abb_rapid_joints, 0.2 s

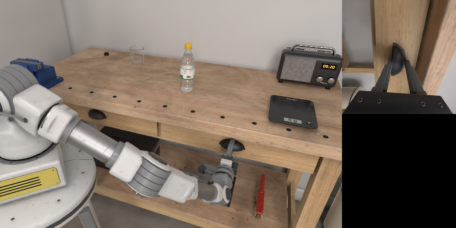R joints 42 117 56 50 52 54 -64, 693 26 49, 70 71 9, -6 -6 100, 33. Torso joints 342. Camera 133 -621 699, 35 78 -52, 91 -41 0
MoveAbsJ [41.8,116.9,56.2,49.9,52.4,53.7,-64.3], vmax, fine, tool0;
g_MoveTo 33.2;
Set_torso [342.1];

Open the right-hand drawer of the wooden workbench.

MoveAbsJ [46.8,113.1,48.7,56.5,57.9,56.7,-67.9], vmax, fine, tool0;
g_MoveTo 0.0;
Set_torso [341.2];
